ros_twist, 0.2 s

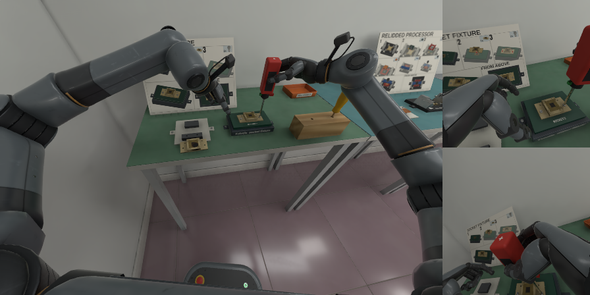R 654 -124 208, -5 91 -41, 100 7 4, 36, tips 19 19 124, 26 71 124, 6 71 124, -15 71 121. L 604 28 127, 15 -47 -87, -95 -30 0, 47, tips 17 -3 124, 27 -89 125, 6 -44 75, -13 -40 67. Base. Camera 128 6 403, 69 5 -72, 7 -100 0

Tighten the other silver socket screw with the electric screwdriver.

right_twist: {linear: {x: 0.000, y: 0.000, z: 0.000}, angular: {x: 0.00, y: 0.00, z: 0.00}}
right_gripper: {position: 0.021}
right_thumb: {thumb_x: 0.000, thumb_y: 0.000, thumb_z: 0.000}
right_index: {index_x: 0.000, index_y: 0.000, index_z: 0.000}
right_middle: {middle_x: 0.000, middle_y: 0.000, middle_z: 0.000}
right_ring: {ring_x: 0.000, ring_y: 0.000, ring_z: 0.000}
left_twist: {linear: {x: 0.000, y: 0.000, z: 0.000}, angular: {x: 0.00, y: 0.00, z: 0.00}}
left_gripper: {position: 0.047}
left_thumb: {thumb_x: 0.000, thumb_y: 0.000, thumb_z: 0.000}
left_index: {index_x: 0.000, index_y: 0.000, index_z: 0.000}
left_middle: {middle_x: 0.000, middle_y: 0.000, middle_z: 0.000}
left_ring: {ring_x: 0.000, ring_y: 0.000, ring_z: 0.000}
cmd_vel: {linear: {x: 0.000, y: 0.000}, angular: {z: 0.00}}
